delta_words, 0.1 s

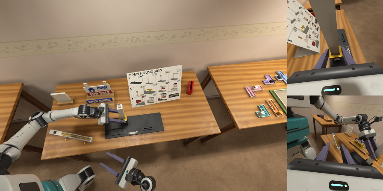R -185 796 61, -86 31 41, 43 -1 90, 46. L -126 872 330, 76 64 11, 14 -1 -99, 53. Base. Camera 1008, 2 87 50, 100 -2 0

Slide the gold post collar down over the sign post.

R right 0 L down 29 tipaway 0 close 10 B500500500
